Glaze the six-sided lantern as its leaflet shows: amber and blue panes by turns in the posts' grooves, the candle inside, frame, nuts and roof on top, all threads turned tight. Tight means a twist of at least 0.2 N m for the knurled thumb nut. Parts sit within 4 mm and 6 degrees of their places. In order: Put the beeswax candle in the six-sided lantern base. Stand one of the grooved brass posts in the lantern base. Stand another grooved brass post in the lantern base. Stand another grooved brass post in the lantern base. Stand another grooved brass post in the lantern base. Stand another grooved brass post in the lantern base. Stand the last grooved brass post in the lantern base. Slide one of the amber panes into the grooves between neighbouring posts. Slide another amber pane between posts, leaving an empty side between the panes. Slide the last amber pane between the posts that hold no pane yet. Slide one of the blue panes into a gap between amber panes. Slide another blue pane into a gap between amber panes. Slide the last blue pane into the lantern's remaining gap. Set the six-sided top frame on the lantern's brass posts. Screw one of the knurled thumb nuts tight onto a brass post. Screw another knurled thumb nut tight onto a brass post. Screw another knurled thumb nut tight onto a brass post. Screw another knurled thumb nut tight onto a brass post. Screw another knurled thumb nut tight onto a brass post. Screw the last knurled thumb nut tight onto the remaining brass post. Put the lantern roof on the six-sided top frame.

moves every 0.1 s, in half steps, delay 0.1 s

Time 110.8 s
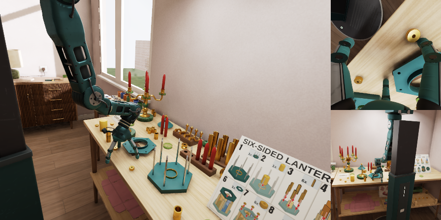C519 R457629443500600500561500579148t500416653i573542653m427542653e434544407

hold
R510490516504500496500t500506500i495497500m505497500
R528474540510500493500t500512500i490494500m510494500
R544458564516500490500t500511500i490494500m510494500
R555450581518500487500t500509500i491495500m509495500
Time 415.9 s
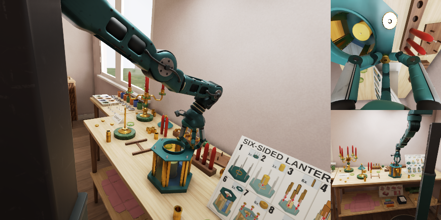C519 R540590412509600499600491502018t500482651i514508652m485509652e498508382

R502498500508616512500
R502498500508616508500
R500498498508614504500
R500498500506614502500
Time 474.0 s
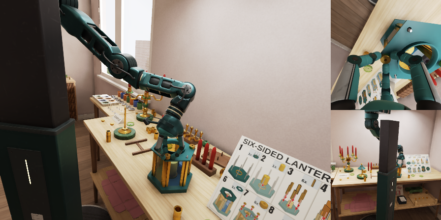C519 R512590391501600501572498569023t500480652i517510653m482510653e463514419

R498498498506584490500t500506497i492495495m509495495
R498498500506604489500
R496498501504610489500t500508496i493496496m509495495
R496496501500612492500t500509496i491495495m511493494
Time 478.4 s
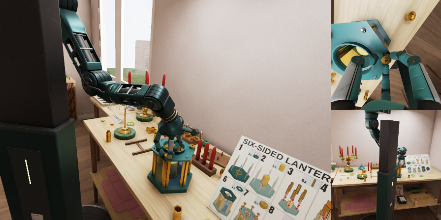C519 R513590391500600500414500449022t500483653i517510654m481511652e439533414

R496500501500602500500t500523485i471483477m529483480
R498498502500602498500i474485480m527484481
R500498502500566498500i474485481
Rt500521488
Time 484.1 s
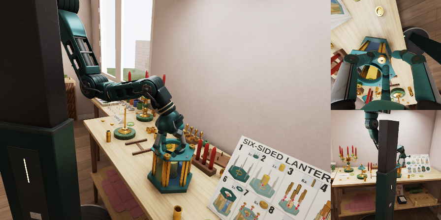C519 R510584382500600500404500528036t500474652i523513653m478513652e436537419

B507500440
B508499433
B509499427
B510499423
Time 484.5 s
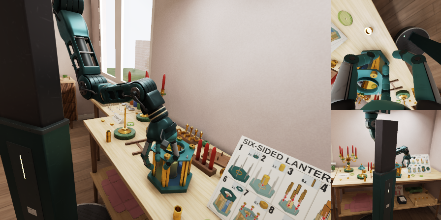C519 R501584364500600500411500546036t500474652i523513653m478513652e436537414

R500500500 B510499420
B510499419
B509499419
B509499421
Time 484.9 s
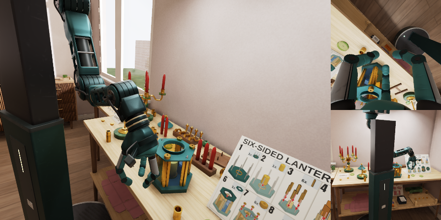C519 R487584345500600500424500565036t500474652i523513653m478513652e435537409

B509499424
B509499429
B508499435
B507500443
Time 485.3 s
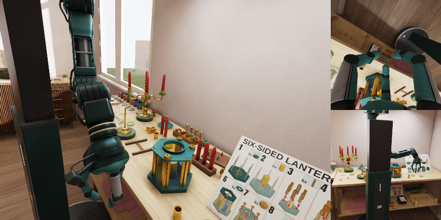C519 R470584330500600500440500580036t500474652i523513653m478513652e433537404

B506500452
B505500461
B504500471
R501500503 B502500481
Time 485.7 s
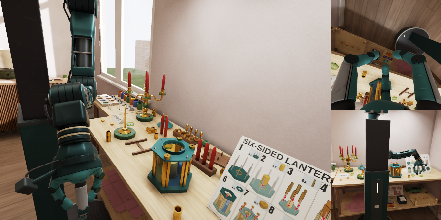C519 R459584324500600500450500587036t500474652i523513653m478513652e431537402

hold
R502498501
hold
hold
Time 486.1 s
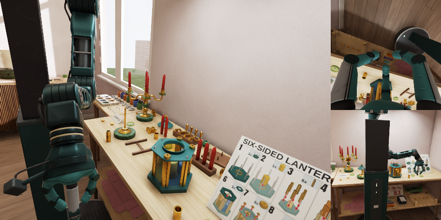C519 R458584324500600500451500587036t500474652i523513653m478513652e431537402

hold
R512498533503480504500t500498500i502501500m498501500
R527500569507460508500
R535512596509444509500
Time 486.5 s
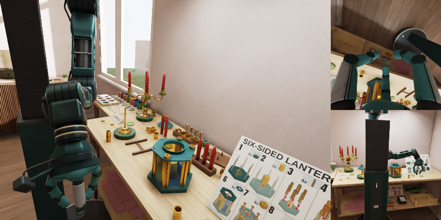C519 R461584331497600502440497580038t500472652i524514653m476514652e431538406

R536522610509432509500
R534528611507428508500
R529528606505426507500
R525526602503426506500
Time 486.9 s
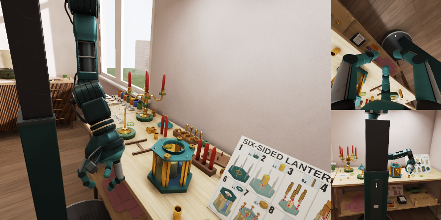C519 R468589354489599502409489539040t500472652i525514653m476514652e430543418

R521522600503426504500
R521520597501426503500
R520520594501426503500
R516520593501426503500
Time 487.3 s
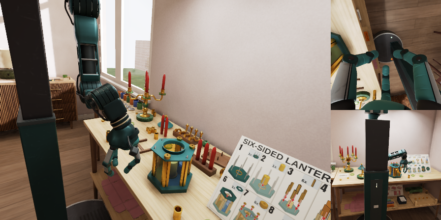C519 R472594374487599495402486486040t500472652i525514653m476514652e427546429

R515522592502426501500
R513522591500426500500
R509520589500428500500
R507520588500428500500
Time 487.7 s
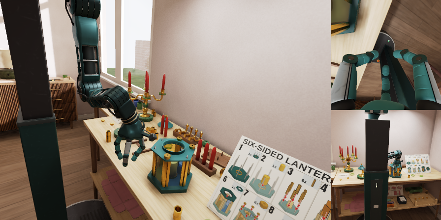C519 R475598394491599487424485437040t500472652i525514653m476514652e423547438

R507520585501428498500
R506520582501426498500
R506518578499426497500
R509516573497426496500
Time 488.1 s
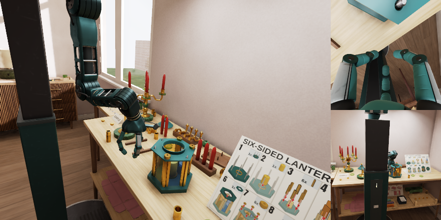C519 R476602411500599483468484407040t500472652i525514653m476514652e417547443

R512514570497428494500
R514512567497428494500
R515510565496428491500
R518508564496426491500
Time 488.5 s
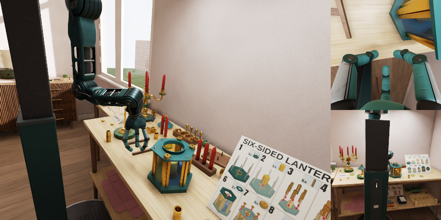C519 R480605426514598483520481404040t500472652i525514653m476514652e414547444

R519506562494426490500
R519506562494428490500
R516504563494428490500
R516502563493428487500
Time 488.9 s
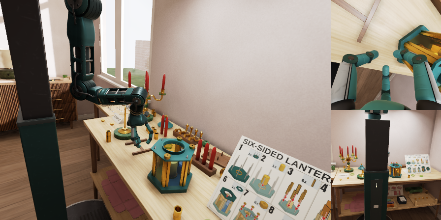C519 R484606440529595490565473429040t500472652i525514653m476514652e413547442

R514502562493428487500
R510500562492428489500
R508498561492428489500
R505500562492428489500
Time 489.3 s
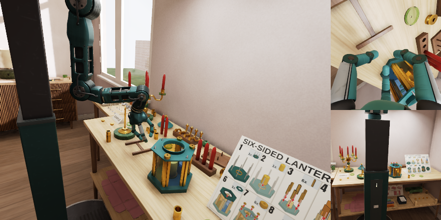C519 R487606453539592503589463474040t500472652i525514653m476514652e414547441

R503500558493432492500
R501500537496458495500
hold
R500500500500498500500
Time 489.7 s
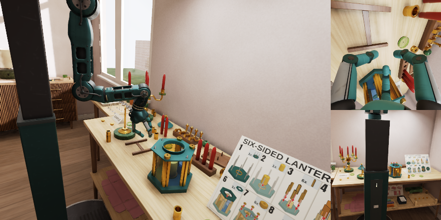C519 R487606462541590512591459504040t500472652i525514653m476514652e415547440

hold
hold
R498500526496472495500
R495498552492440494500
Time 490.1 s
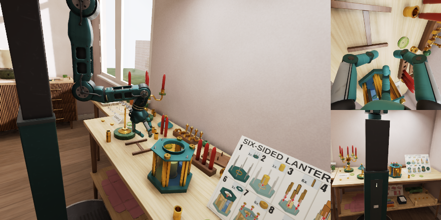C519 R487606464541590515590458512040t500472652i525514653m476514652e415547440

R494498562489428494500
R494500562489426494500
R489500562488426496500
R486500560488428496500
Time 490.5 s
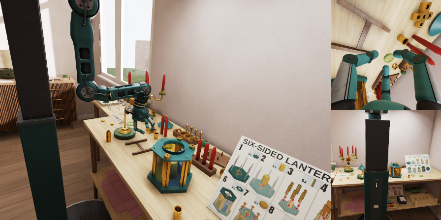C519 R485606477532590528568457560040t500472652i525514653m476514652e420547441

R484498560488428498500
R481498560486428497500
R480496562486428497500
R478496563487428500500
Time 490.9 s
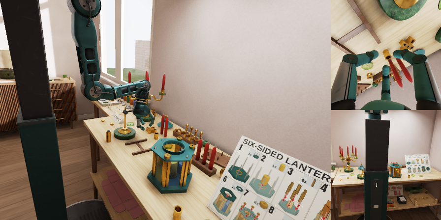C519 R481605490518593532526464590040t500472652i525514653m476514652e424547445

R476492566487428500500
R473490567487428500500
R467490566486428497500
R461488568486428497500
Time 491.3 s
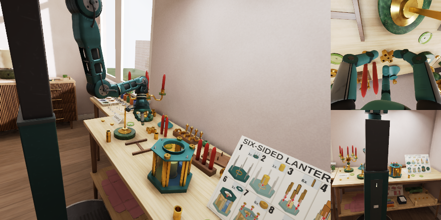C519 R474604504503596527475474593040t500472652i525514653m476514652e428546453

R455488567486428497500
R451490567488428498500
R443492565488428498500
R436494561486428497500
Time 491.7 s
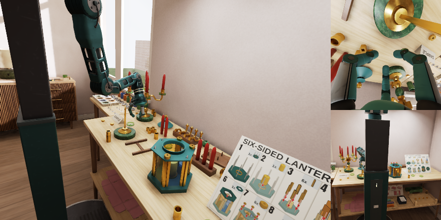C519 R463602518493599515430484569040t500472652i525514653m476514652e428544461

R428498559487428495500
R420502557488428496500
R411504552491428495500
R403506550494428494500
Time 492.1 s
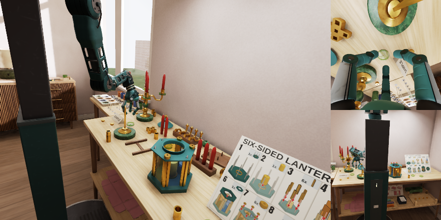C519 R446602530492600501403492524040t500472652i525514653m476514652e424543468

R395510548496426495500
R388510549499426497500
R378510546502428496500
R372512540505430496500
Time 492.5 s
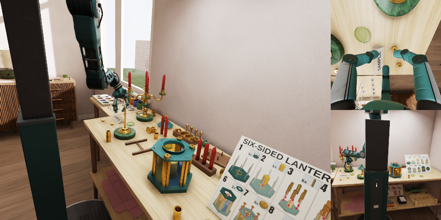C519 R422604540497600496405496470040t500472652i525514653m476514652e416541472

R371514533506434497500
R379518526507440499500
R415526516506458501500
R452532509504478502500
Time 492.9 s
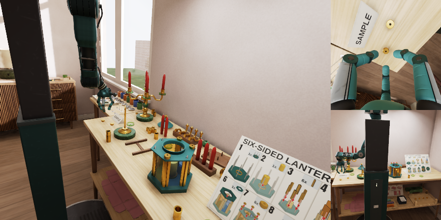C519 R398608546501600499426500433040t500472652i525514653m476514652e407540473

R483524502
hold
R500500500501500503500
hold
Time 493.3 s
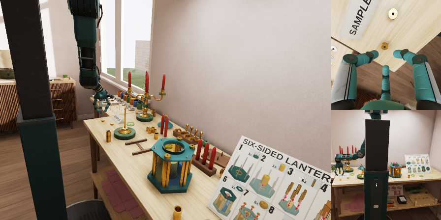C519 R396611546500600500428500431040t500472652i525514653m476514652e407540474

hold
R504520500
R506538501
R508546502
